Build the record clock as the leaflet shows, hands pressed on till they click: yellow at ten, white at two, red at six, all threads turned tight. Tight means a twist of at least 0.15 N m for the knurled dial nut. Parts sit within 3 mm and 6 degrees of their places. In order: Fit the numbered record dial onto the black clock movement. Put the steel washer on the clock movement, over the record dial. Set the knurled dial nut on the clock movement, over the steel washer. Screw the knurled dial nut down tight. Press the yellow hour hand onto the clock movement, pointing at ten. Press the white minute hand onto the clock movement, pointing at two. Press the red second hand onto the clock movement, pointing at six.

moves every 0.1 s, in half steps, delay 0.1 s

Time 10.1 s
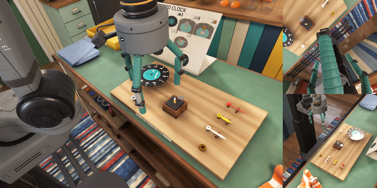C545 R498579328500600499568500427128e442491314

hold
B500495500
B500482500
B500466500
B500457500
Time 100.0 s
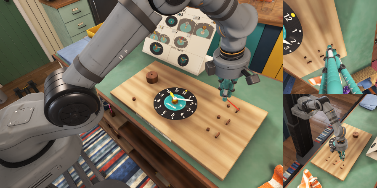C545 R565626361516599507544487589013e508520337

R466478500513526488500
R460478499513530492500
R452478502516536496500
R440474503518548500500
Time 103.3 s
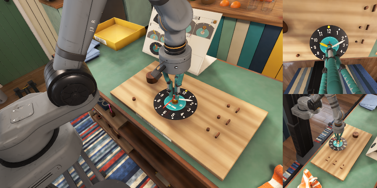C545 R519622364500600500600500493013e484502347

R500518500
R500522500
R500526500
R500530500
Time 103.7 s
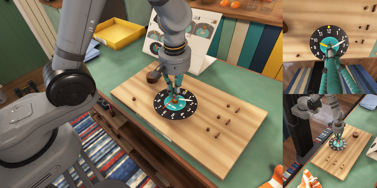C545 R518622364501600500600499493013e485502347

R504502501
R502502502
hold
hold
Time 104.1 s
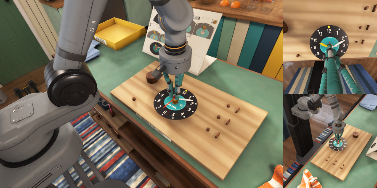C545 R519622364500600500600500493013e485503347

hold
hold
R500502500500500500512
R500500498
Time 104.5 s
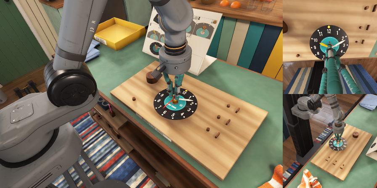C545 R519622364500600500600500493013e485503347

hold
R500496500500500500540
R498476500500500500536
R496454499502500498500
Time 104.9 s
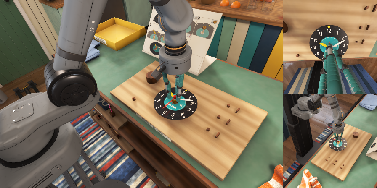C545 R519622364500600500600500494031e484502346

R489440493505500491500
R480434488508500485500
R474436485510500481500
R470442484511500478500
